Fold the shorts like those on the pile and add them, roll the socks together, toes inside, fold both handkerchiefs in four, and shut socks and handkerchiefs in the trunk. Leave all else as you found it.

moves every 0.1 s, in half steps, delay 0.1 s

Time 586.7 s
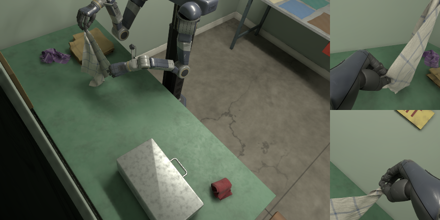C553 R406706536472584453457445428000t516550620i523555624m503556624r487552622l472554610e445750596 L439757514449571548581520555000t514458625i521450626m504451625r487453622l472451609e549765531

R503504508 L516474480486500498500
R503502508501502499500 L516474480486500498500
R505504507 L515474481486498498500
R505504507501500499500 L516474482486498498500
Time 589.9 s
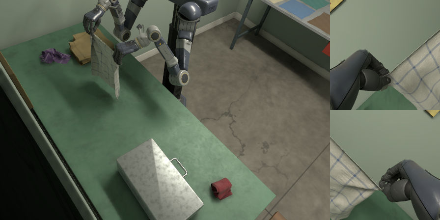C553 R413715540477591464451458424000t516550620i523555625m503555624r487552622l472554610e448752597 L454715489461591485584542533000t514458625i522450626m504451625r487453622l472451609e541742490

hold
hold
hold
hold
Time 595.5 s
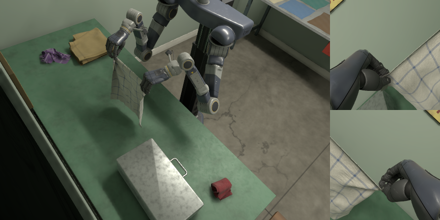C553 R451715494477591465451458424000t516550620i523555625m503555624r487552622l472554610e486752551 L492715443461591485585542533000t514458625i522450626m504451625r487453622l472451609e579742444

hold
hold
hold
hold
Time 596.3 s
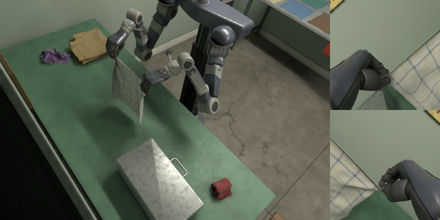C553 R451715494477591465451458424000t516550620i523555625m503555624r487552622l472554610e486752551 L492715443461591485585542533000t514458625i522450626m504451625r487453622l472451609e579742444

hold
hold
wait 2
R488498495 L489498498
R474498490 L474498493
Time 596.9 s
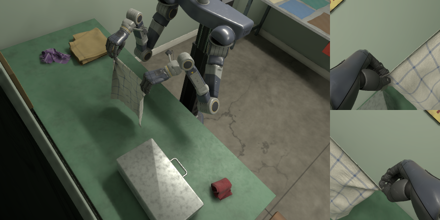C553 R451715494477591465451458424000t516550620i523555625m503555624r487552622l472554610e486752551 L492715443461591485585542533000t514458625i522450626m504451625r487453622l472451609e579742444

R468500487 L467498492
R468500487 L468498490
R470498489 L470498489
R473498489 L473498489
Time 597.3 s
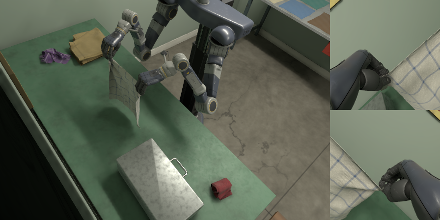C553 R445715491477591465451458424000t516550620i523555625m503555624r487552622l472554610e484751550 L486715441461591485585542533000t514458625i522450626m504451625r487453622l472451609e575740442

R472498486 L473496489
R472500486 L471496487
R474500484 L472498486
R474500484500498500500 L475500486
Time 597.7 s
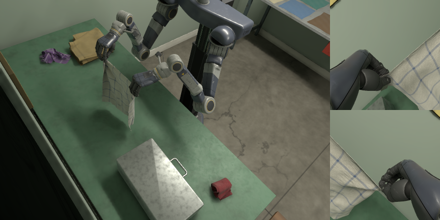C553 R438715487477591465451458424000t516550620i523555625m503555624r487552622l472554610e482749549 L479715437461591485585542533000t514458625i522450626m504451625r487453622l472451609e572738441

R475498483 L477498484
R475500483 L475498483
R476500481 L476500481
R476502481 L476502481e494490495
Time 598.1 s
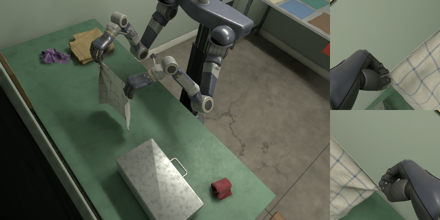C553 R432715483478591465451458423000t516550620i523555625m503555624r487552622l472554610e480747548 L473715433461591485585542533000t514458625i522450626m504451625r487453622l472451609e569736441

R476506481 L476504481
R476508481 L476508481
R476508481 L478510483
R476508481 L476508481
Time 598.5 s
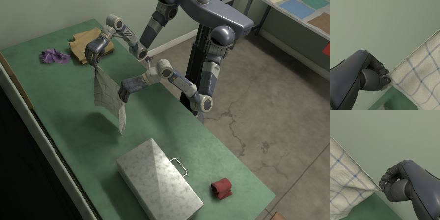C553 R427716478478591465451458423000t516550620i523555625m503555624r487552622l472554610e479745547 L467716429461591485585542533000t514458625i522450626m504451625r487453622l472451609e567734440

R476508481 L476508481
R479508484 L478508483
R488504492 L487504491
R496500499
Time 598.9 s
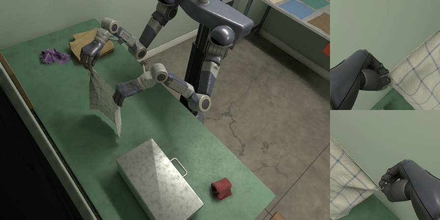C553 R421719474478591465451458423000t516550620i523555625m503555624r487552622l472554610e478744546 L462718424461591485585542533000t514458625i522450626m504451625r487453622l472451609e565733440

L503498503
hold
hold
hold
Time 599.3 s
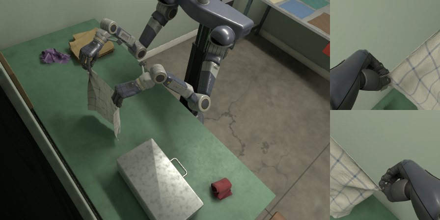C553 R420719474477591465451458423000t516550620i523555625m503555624r487552622l472554610e478743546 L461719424461591485585542533000t514458625i522450626m504451625r487453622l472451609e564733440

hold
hold
Le485512513
Le472524528
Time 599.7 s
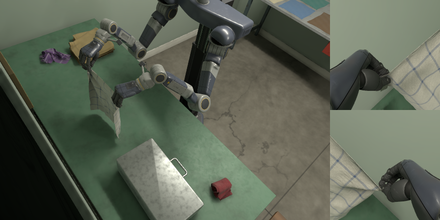C553 R420719473477591465451458423000t516550620i523555625m503555624r487552622l472554610e478743546 L461719424461591485585542533000t514458625i522450626m504451625r487453622l472451609e564733440

Le468528535
Le468524535
Le469522537
R503500503 L501500501e469518537
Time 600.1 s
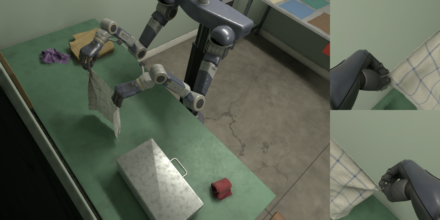C553 R420719474477591465451458423000t516550620i523555625m503555624r487552622l472554610e477744546 L461719424461591485585542533000t514458625i522450626m504451625r487453622l472451609e558738447

R506512503 L506512503e486520530
R509526505 L509526505497498500500
R512532508 L512532508
R513532509 L515534508
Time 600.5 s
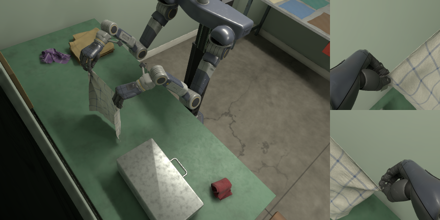C553 R421722474478591465451458423000t516550620i523555625m503555624r487552622l472554610e479746547 L462722424461591484584542533000t514458625i522450626m504451625r487453622l472451609e555743454

R515532511499500501500 L513532509
R515530511 L515530511
R516528515497500500500 L518528513499500501500
R519528518 L521526516
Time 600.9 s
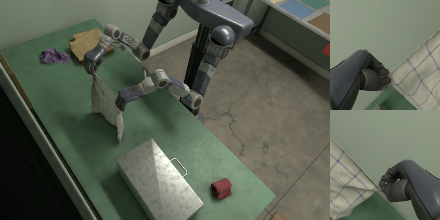C553 R424729476477590464452457424000t516550620i523555625m503555624r487552622l472554610e484751551 L465729426461590484584543533000t514458625i522450626m504451625r487453622l472451609e560749458

R521526519499500501500 L521526519500500503500
R522524520499500501500 L522526520
R524524519 L524524519499500501500
R524526519499500501500 L524524519
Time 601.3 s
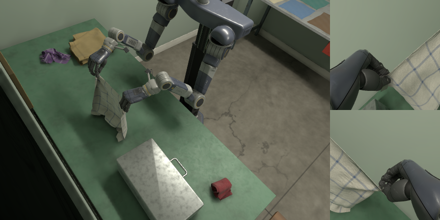C553 R428735479476590463452456424000t516550620i523555625m503555624r487552622l472554610e490756556 L469735430459590484583544533000t514458625i522450626m504451625r487453622l472451609e565754464

R524526519499500501500 L524524519499500501500
R522524520497500500500 L522524520
R522524520497500500500 L522524520499500501500
R522524520499500501500 L524524519499500501500
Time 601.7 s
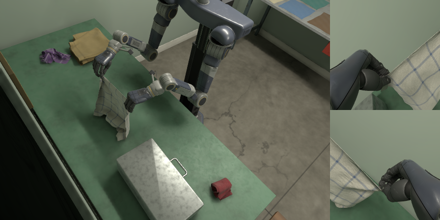C553 R433741483476589461452454425000t516550620i523555625m503555624r487552622l472554610e497761562 L474741433458589483583545533000t514458625i522450626m504451625r487453622l472451609e571759470

R524524519499500501500 L522524517500500503500
R522524517 L522524517500500503500
R521524519499500501500 L524524519499500501500
R522522520 L524524519499500501500
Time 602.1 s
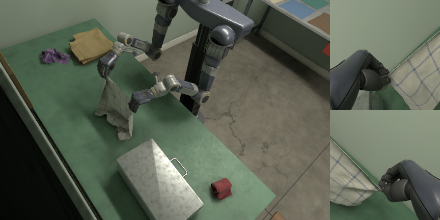C553 R438746487475588460452453426000t516550620i523555625m503555624r487552622l472554610e504764568 L478746437456588482582547533000t514458625i522450626m504451625r487453622l472451609e576763479

R524524522499500501500 L524524519499500501500
R524524519 L524524519499500501500
R524524519497500500500 L524524519499500501500
R524524519 L524524519499500501500
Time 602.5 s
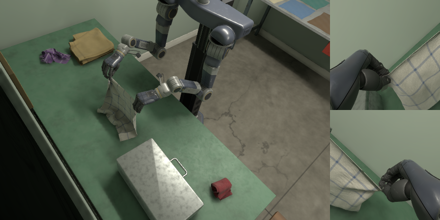C553 R442752491474588459453452426000t516550620i523555625m503555624r487552622l472554610e511766574 L483752441455587482581548532000t514458625i522450626m504451625r487453622l472451609e582766488

R522524520499500501500 L524522519500500503500
R522522520 L524522522
R522522520499500501500 L524524522499502501500
R524522519 L524522519
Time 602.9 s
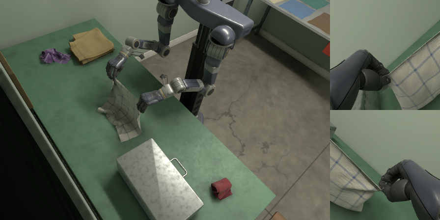C553 R447757495473587458453450427000t516550620i523555625m503555624r487552622l472554610e519766581 L488757445454587481581550532000t514458625i522450626m504451625r487453622l472451609e587766498

R525522520499500501500 L524522519499500501500
R525522520 L524522519
R524522522497500500500 L525522520499500501500
R522522520 L525522520
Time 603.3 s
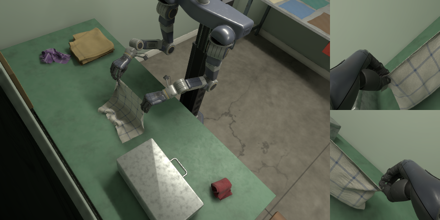C553 R452762499473586457454449427000t516550620i523555625m503555624r487552622l472554610e528766588 L493762449453586481580551532000t514458625i522450626m504451625r487453622l472451609e592766509

R524522519499500501500 L525524520
R524522519 L522522520500500503500
R525522520 L522522520
R525522520499500501500 L525522520
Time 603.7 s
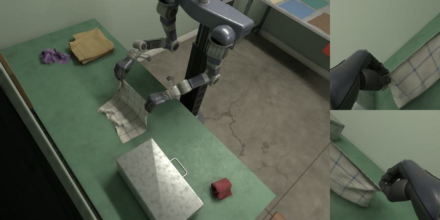C553 R457767503472585456454448428000t516550620i523555625m503555624r487552622l472554610e535763594 L498767453452585480579552532000t514458625i522450626m504451625r487453622l472451609e597763519

R525520520 L525520520499500501500
R525520520 L525518520
R525518520 L526520521
R526518521 L526520521
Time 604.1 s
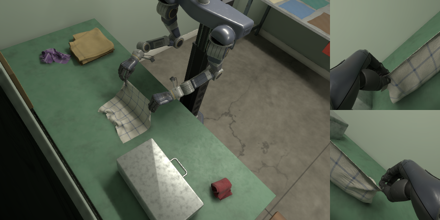C553 R462772507471585456454447428000t516550620i523555625m503555624r487552622l472554610e542760601 L503772457451585480579553531000t514458625i522450626m504451625r487453622l472451609e602759527

R526520521 L526518521
R526520521 L525518520
R526518521 L525518523
R526516521 L526518521
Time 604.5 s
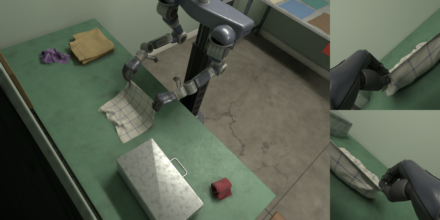C553 R468776512471585456454447428000t516550620i523555625m503555624r487552622l472554610e548755607 L508776462451585480579553531000t514458625i522450626m504451625r487453622l472451609e608754533

R526516521 L526516521
R525516520 L525516520
R516510515 L518510513
hold
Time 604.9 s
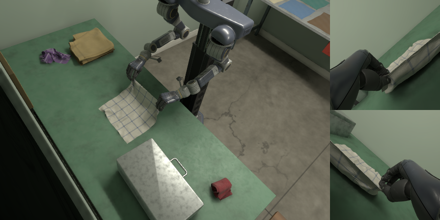C553 R473780516471585456454447428000t516550620i523555625m503555624r487552622l472554610e551750615 L514780466451585480579553531000t514458625i522450626m504451625r487453622l472451609e615749537

L501500501
L500500500
hold
R501500501499500501500
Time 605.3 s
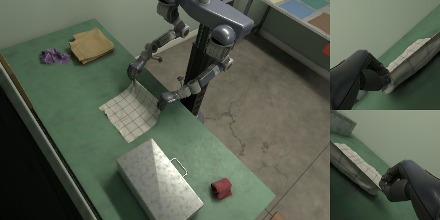C553 R474780517471585456454447428000t516550620i523555625m503555624r487552622l472554610e551749616 L515780467451585480579553531000t514458625i522450626m504451625r487453622l472451609e616748537

hold
L499500501
R500500500
hold
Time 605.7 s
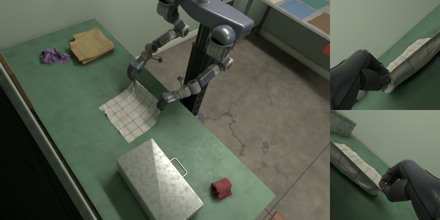C553 R474780517471585455455447429000t516550620i523555625m503555624r487552622l472554610e551749616 L515780467451585480579553531000t514458625i522450626m504451625r487453622l472451609e616749537

hold
R495484490504500496500 L491482495501500496500
R488468484508500494500 L484466488505500491500
R479462481510502492500 L484464482505498488500
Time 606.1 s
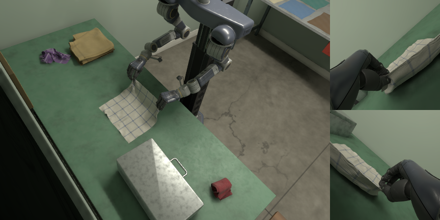C553 R473778516473586457453449428000t516550620i523555625m503555624r487552622l472554610e552750614 L513778467453586480580551532000t514458625i522450626m504451625r487453622l472451609e614749537

R479466481511502491500 L482468481505498488500
R479470481512502492500 L482470481505498488500
R479474481511500494500 L481472482505498488500
R479478481510500492500 L481478482505498488500
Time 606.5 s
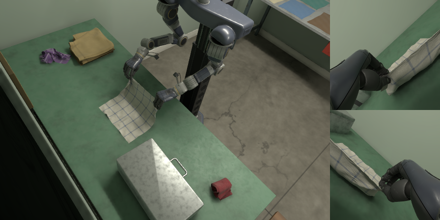C553 R469771512477591465450458424000t516550620i523555625m503555624r487552622l472554610e548758601 L510771463461591483584542535000t514458625i522450626m504451625r487453622l472451609e603756534

R481484480510502492500 L479482481505498488500
R479490478511502494500 L478490480505498488500
R478496477512500492500 L478496480505498488500
R476498476512500492500 L476498478506500487500
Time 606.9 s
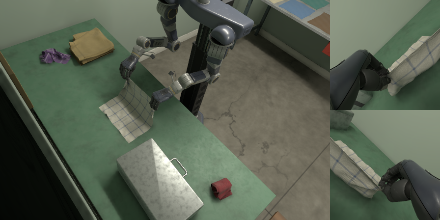C553 R464769507482595473447467422000t516550620i523555625m503555624r487552622l472554610e536764593 L505769458470594487586533538000t514458624i522450626m504451625r487453622l472451609e596763520

R475498474512500492500 L476496476508500485500
R473498473514498491500 L473498476508500485500
R473498473514498491500 L473498476505500486500
R473496473512500492500 L473498476505498486500
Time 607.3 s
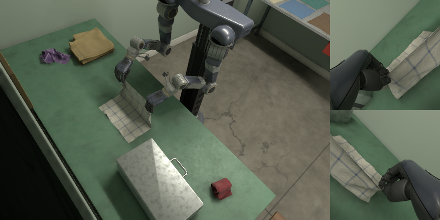C553 R458769502489598483446479419000t516550620i523555625m503555624r487552622l472554610e521766583 L499769453481598492589521540000t514458624i522450626m504451626r487453622l472451609e589766502

R475496474512500492500 L473498476506498487500
R473498476514498491500 L474496479506500487500
R475500474514498491500 L475496477506500487500e467484424
R476502476511500491500 L476500478506500487500e469482433
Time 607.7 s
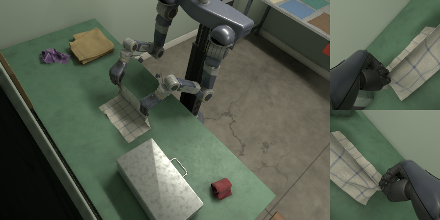C553 R452769496496600493445492417000t516550620i523555625m503555624r487552622l472554610e507765573 L494768448491600496591510541000t514457624i522450626m504450626r487453622l472451609e582765485

R479504478510500492500 L479506478506500487500
R478508480510500495500 L479510481505500488500
R479514478511500494500 L479514481505498488500
R479520478510498492500 L476518481505498488500
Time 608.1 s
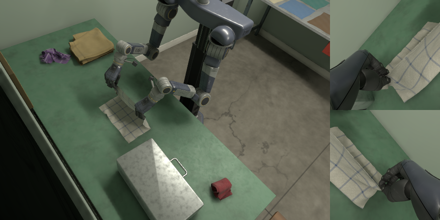C553 R447771491501600501445502416000t516550620i523555625m503555624r487552622l472554610e498762566 L489770443501600501591498542000t514457624i522449626m504450626r487453622l472451609e575761473

R479522478510498492500 L478520480505500488500
R478524480511500494500 L479524481505500488500
R481524480511500494500 L481524482505500488500
R482524481510500495500 L481524482504500490500
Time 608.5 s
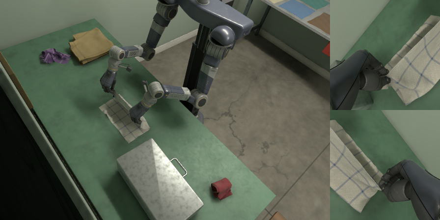C553 R442776487507599510446512417000t516550620i523555625m503555624r487552622l472554610e492759560 L484776439511599505590488542000t514457624i522449626m504450626r487453622l472451609e570757466

R482524481510500495500 L481524482504500490500
R482524481510500492500 L482524484504498490500
R482524481508498494500 L482524484505498491500
R481524482507498495500 L484524482505500491500
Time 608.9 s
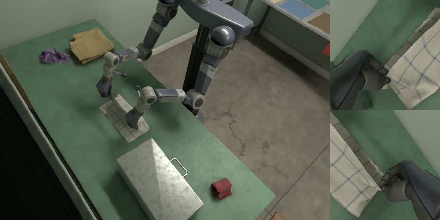C553 R438782482512598518447522418000t516550620i523555625m503555624r487552622l472554610e487754555 L480781435519598509588479542000t514457624i522449626m504450626r487453622l472451609e564753462

R482524484508500497500 L484524485504500490500
R484524482510500495500 L484524485502500491500
R485526484508500494500 L484524485504500493500
R485526484507500495500 L484526485504500493500
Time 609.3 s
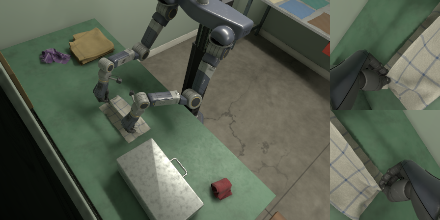C553 R434787478516596525449530419000t516550620i523555625m503555624r487552622l472554610e482749550 L476787431526596512587471541000t514457624i522449626m504450626r487453622l472451609e558749459

R484526485507500495500 L485528487504500493500
R484528485507500495500 L485528487504498490500
R487526485507500495500 L487526488502498491500
R494516492 L493514493501500496500
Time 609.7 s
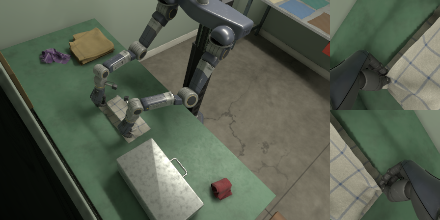C553 R431794475520593530450536421000t516550620i523555625m503555624r487552622l472554610e478743544 L473793428533593516584464541000t514457624i522449626m504450626r487453622l472451609e552744457

hold
hold
R502496504
hold
